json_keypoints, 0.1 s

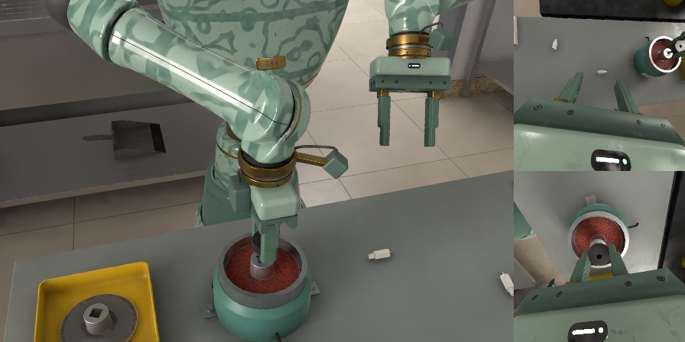R 546 -128 126, -1 -1 -100, 100 0 -1, 32. L 453 126 193, 56 -17 -81, -27 -96 2, 58. Camera 1011 -269 620, -77 21 -61, 27 96 1
{"right": {"points": [546.4, -126.7, 246.4, 519.6, -127.8, 126.5, 572.0, -127.7, 126.3]}, "left": {"points": [385.4, 146.1, 290.4, 442.3, 88.1, 193.9, 463.3, 163.1, 192.6]}}

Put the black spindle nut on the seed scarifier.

{"right": {"points": [545.8, -127.3, 246.9, 534.9, -128.4, 127.0, 555.4, -128.3, 126.9]}}
